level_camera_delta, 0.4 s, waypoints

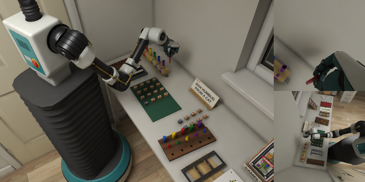R 142 862 1077, 2 100 2, 81 -3 59, 1, tips 15 38 123, 24 56 126, 6 53 125, -9 40 62, -20 38 54. Base. Camera 1850, -5 74 67, 100 7 0

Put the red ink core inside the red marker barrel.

R490505517500499500499t501505498i499494498m500500500r500500501l501500500 B499500500
